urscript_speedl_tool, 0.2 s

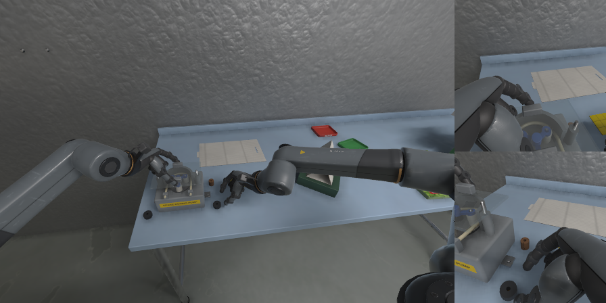R -3 507 389, -54 83 -16, -17 8 98, 20, tips 17 21 124, 26 71 125, 6 44 75, -13 40 67. L -171 420 415, 58 81 8, 22 -6 -97, 52, tips 17 -1 124, 28 -94 125, 6 -45 64, -14 -43 56. Base. Head -14 39. Camera 1405, 0 63 78, 100 0 0

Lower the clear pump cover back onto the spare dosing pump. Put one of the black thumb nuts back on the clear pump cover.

speedl(in_tool([0.000, 0.000, 0.000, 0.00, 0.00, 0.00]), a=5) # right
rq_move(203) # right
set_thumb([0.000, 0.000, 0.000]) # right
set_index([0.000, 0.000, 0.000]) # right
set_middle([0.000, 0.000, 0.000]) # right
set_ring([0.000, 0.000, 0.000]) # right
speedl(in_tool([-0.013, -0.001, 0.017, 0.00, 0.00, 0.00]), a=5) # left
rq_move(159) # left
set_thumb([0.001, -0.020, 0.001]) # left
set_index([-0.005, 0.029, 0.000]) # left
set_middle([0.000, 0.000, 0.000]) # left
set_ring([0.000, 0.000, 0.000]) # left
set_base([0.000, 0.000, 0.00])
set_head([0.00, 0.00])
